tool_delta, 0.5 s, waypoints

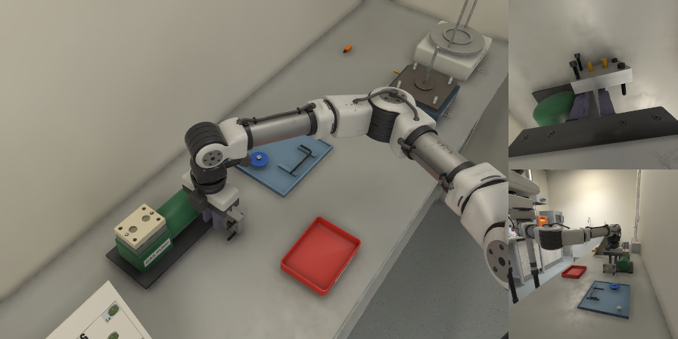R -68 830 587, 1 100 -1, 78 -1 -63, 18. Base. Camera 866, 2 75 66, 100 -3 0

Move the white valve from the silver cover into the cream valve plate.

R505500500500500500482 B500500500
